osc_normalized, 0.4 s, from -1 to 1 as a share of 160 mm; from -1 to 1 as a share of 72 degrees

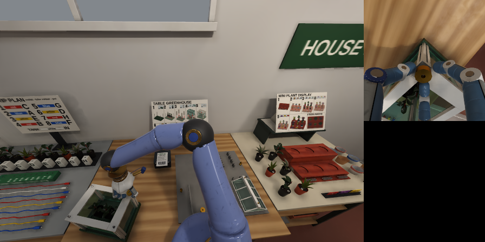R 325 370 181, 0 1 -100, -100 5 0, 31, tips 0 -23 146, 21 12 146, -20 12 146. Base. Camera 27 143 805, 81 -8 -58, -9 -100 0

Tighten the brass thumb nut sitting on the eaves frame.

[0.006, 0.001, -0.001, -0.007, -0.004, 0.655, 0.56, 0.000, 0.000, 0.000, 0.000, 0.000, 0.000, 0.000, 0.000, 0.000, 0.000, 0.000, 0.000]
